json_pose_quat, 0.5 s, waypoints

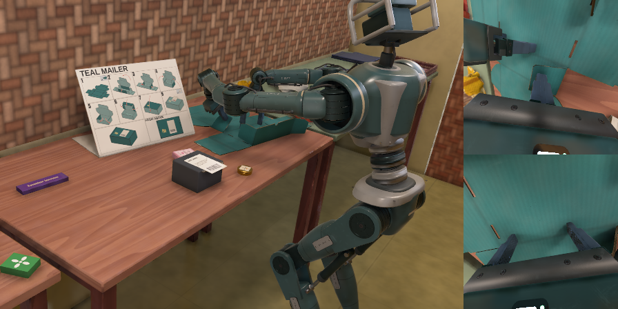R 557 -23 15, 2 0 -100, 1 100 0, 100. L 601 96 55, -1 -54 -84, 0 84 -54, 0. Base. Camera -650 1455 723, 60 -69 -41, -72 -69 10
{"right": {"position": [0.557, -0.023, 0.015], "rotation": [0.008, 0.005, 1.000, 0.001], "gripper": 0.100}, "left": {"position": [0.601, 0.096, 0.055], "rotation": [0.007, -0.003, -0.959, 0.284], "gripper": 0.000}, "base": [0.000, 0.000, 0.000]}

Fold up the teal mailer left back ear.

{"right": {"position": [0.556, -0.024, 0.001], "rotation": [0.006, 0.000, 1.000, 0.013]}, "left": {"position": [0.583, 0.079, 0.040], "rotation": [0.007, -0.003, -0.958, 0.288], "gripper": 0.024}, "base": [0.000, 0.000, 0.001]}
